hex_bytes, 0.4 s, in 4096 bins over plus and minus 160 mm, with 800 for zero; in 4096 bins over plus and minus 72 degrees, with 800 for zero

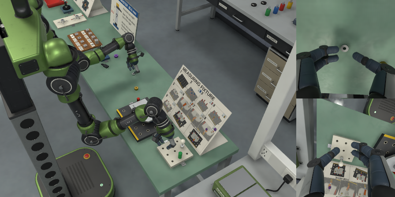R 81 1216 853, 0 100 0, -78 0 62, 28, tips 0 -23 146, 12 22 146, -12 22 147. L -97 1338 1532, 0 100 0, 50 0 -86, 30, tips 0 24 129, 12 -23 131, -12 -23 130. Base. Camera 1367, 0 72 69, 100 0 0

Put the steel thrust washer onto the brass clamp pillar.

800800800800800800C728008008008008008008008008008037FB807800800800C2C800800800800800800800800800800800800
